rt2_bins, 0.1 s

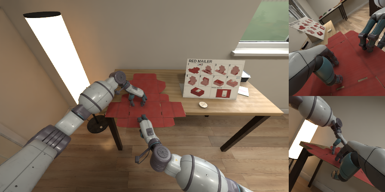R 604 23 787, 62 27 -73, 74 11 67, 43, tips 22 26 154, 30 90 155, 6 90 155. L 779 50 803, -2 0 -100, -10 100 1, 43, tips 22 -26 153, 30 -90 154, 6 -89 154. Base. Head 0 43. Camera 212 0 1412, 73 0 -68, 0 -100 0

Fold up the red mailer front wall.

0 131 128 130 128 128 128 163 128 128 128 128 128 128 128 128 128 128 128 128 129 129 127 162 128 128 128 128 128 128 128 128 128 128 128 128 128 128
